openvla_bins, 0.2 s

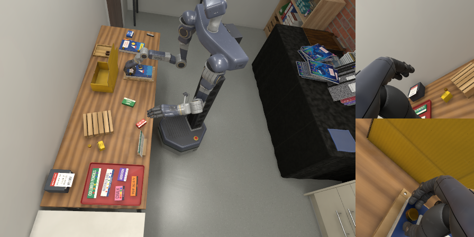R -397 -381 1665, -14 52 85, -99 -1 -16, 31, tips 15 25 124, 24 71 125, 6 70 125, -10 41 64, -22 40 57. L -122 -20 1167, -68 43 59, 72 28 63, 96, tips 15 12 123, 21 -106 124, 4 -106 125, -13 -107 122, -28 -104 102. Base. Camera 1322, 14 -51 -85

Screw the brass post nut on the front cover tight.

128 127 127 137 93 69 86 128 129 128 128 128 128 128 128 128 128 128 129 129 128 129 128 128 128 128 128 128 255 128 128 128 128 128 128 128 128 128 128 128 128 128 128 128 128 128 128
